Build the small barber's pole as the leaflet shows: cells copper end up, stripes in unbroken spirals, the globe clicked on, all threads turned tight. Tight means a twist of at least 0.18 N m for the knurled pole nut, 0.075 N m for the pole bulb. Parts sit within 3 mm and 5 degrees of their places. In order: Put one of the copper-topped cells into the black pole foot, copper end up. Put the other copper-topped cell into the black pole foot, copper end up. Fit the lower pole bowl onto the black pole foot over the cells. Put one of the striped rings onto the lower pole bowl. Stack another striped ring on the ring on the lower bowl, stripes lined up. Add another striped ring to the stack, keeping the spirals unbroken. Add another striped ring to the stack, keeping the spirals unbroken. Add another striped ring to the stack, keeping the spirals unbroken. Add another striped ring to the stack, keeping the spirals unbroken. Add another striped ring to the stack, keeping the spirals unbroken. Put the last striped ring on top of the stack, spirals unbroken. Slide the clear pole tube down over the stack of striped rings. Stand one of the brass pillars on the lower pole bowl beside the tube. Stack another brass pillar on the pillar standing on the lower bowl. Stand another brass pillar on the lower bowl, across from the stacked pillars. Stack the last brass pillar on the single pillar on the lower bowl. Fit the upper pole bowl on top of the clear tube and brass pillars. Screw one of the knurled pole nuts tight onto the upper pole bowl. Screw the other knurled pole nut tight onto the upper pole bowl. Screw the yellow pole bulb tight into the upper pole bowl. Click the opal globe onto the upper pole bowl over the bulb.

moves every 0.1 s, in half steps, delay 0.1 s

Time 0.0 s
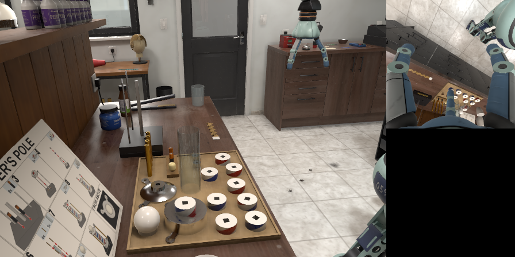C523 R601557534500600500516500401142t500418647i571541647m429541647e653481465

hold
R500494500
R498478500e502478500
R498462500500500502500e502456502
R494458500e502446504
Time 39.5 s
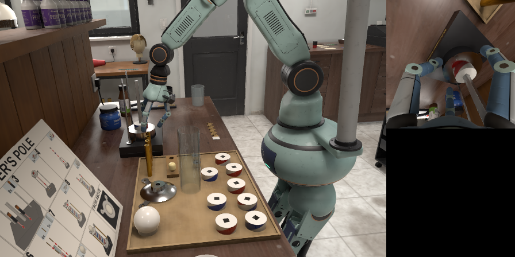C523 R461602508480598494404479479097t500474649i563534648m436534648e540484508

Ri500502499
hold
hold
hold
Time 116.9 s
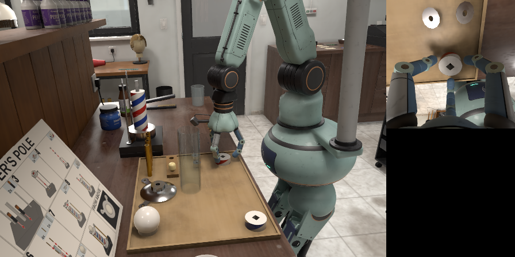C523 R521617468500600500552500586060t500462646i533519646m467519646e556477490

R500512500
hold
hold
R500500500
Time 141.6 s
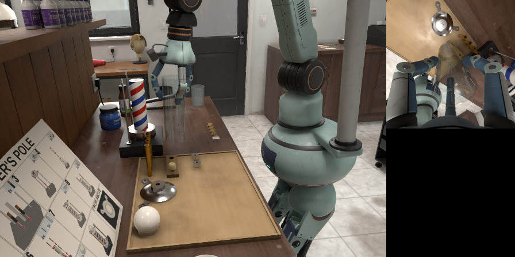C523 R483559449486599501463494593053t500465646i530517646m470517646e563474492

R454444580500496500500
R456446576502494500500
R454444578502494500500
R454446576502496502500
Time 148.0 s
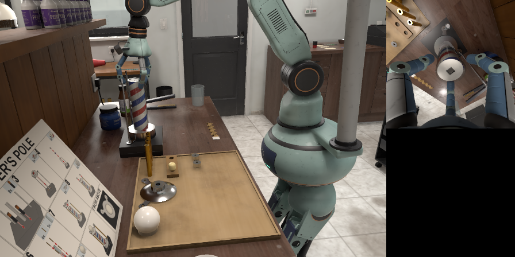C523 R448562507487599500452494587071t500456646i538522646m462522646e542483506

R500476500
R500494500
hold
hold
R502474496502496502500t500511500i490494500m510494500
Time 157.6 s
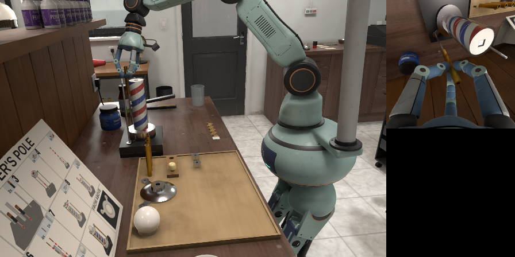C523 R438563523480592466453461421008t500489646i511507647m490507646e533490520

R502554504481500513500t501512493i479488486m518493490
R502552504483500511500
R502552502488500507500
R500552502t501510494m518491488
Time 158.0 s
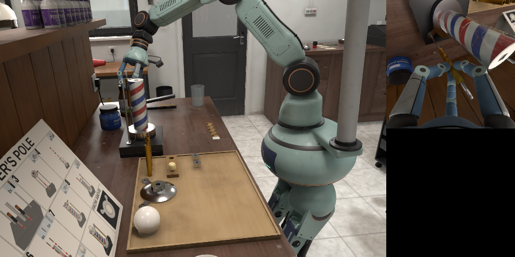C523 R438574523472584454457446428008t500491645i511508647m490508647e532491524

R500552502
R500552500t501509495i478486485
R500552500
R500550502
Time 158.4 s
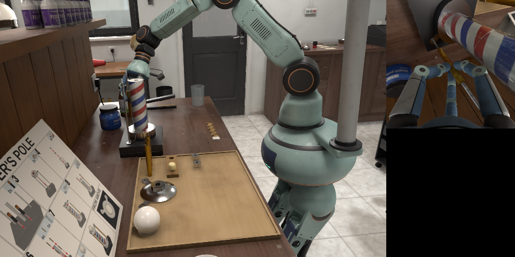C523 R438586523472583452457444429008t500491644i512508647m490508646e529495526

R500544502t501510496m518491489
R500536502t501509496
R502520500t501509496
Rt501509495i477487484
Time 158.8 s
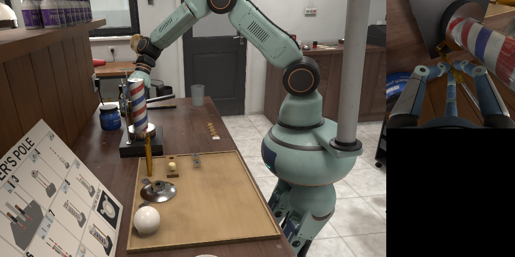C523 R438596523472583452457445429008t500491645i512508647m490508646e526498527

Rt501509495
Rt501509495
R500500502t501507497i482490489m514493492
Rt500502499i494496497m505498498
Rt500499500i501500500m499501500
Rt500497500i503501500m497501500
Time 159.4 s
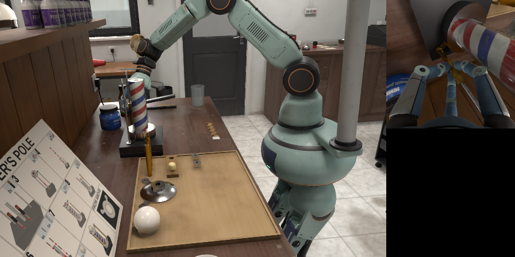C523 R438597523472583452457445429009t500490645i512509648m490509647e526498527

R500498500t500495500i504502499m496502499
Rt500490501i506503499m493503500
Rt500492501i504502499m494502500
Rt500495501i502500499m496500500
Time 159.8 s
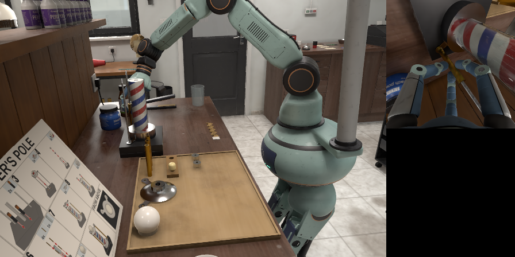C523 R438596523472583452457444429019t500484645i516511647m486511646e526498527

Ri500499500
Ri500499500
R500496500
R500472500500502500500
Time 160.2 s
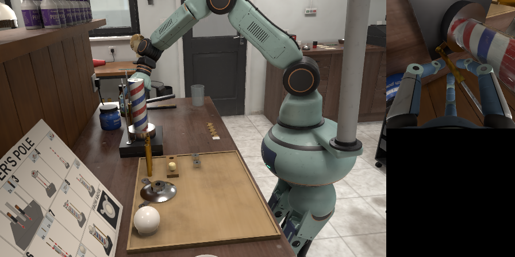C523 R438596523472583452457444429026t500479646i518511647m482511646e526498527

R500442500
R502414500502504498500
R502400500504506494500
R504394502504508494500
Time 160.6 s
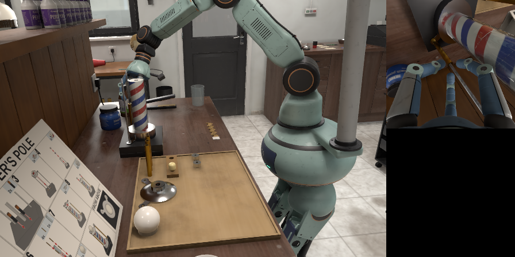C523 R438582523471584454455446429026t500479646i519511647m482511646e530494525

R504394504504508494500
R504394508504508494500
R507394512506510494500
R513400517506510494500
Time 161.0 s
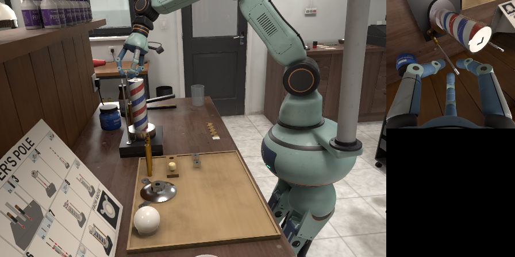C523 R439558525472587459448450431026t500479646i519511647m482511646e537487522

R519404523504510494500
R537440516504510494500
R550480497506510494500
R544510456506510492500
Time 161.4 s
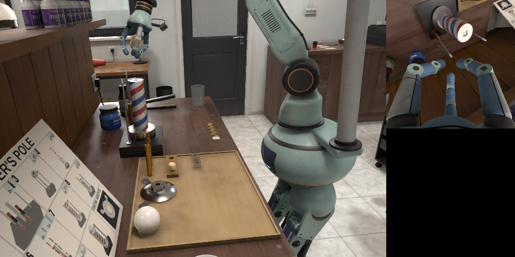C523 R445542529473589464440455434026t500479646i519511647m482511646e543483521

R530530418506510492500
R521540403506510494500
R517538401506510494500
R517538401504512494500
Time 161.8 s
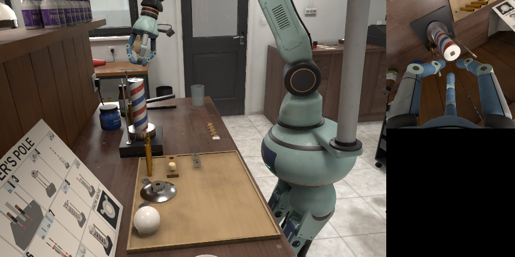C523 R452549511475592470433461437026t500479646i519511647m482511646e552477513

R519538399504512496500
R519538401506512496500
R517538401506512494500
R517538401504510494500
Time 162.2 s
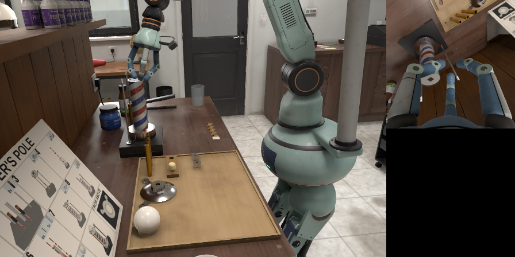C523 R456557489476594477426467442026t500479646i519511647m482511646e556475506

R517538403504510496500
R519540401504510496500
R517540401504510496500
R515550405504510498500
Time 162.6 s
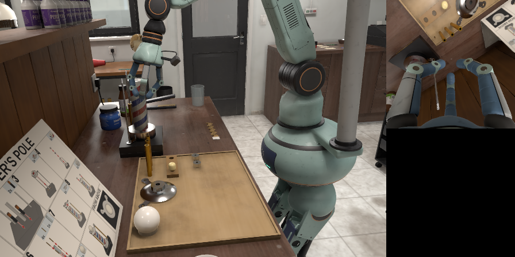C523 R460566468478596482420472447026t500479646i519511647m482511646e555476499

R514562417504508498500
R511578437504508498500
R506586462502508498500
R503578480500506498500
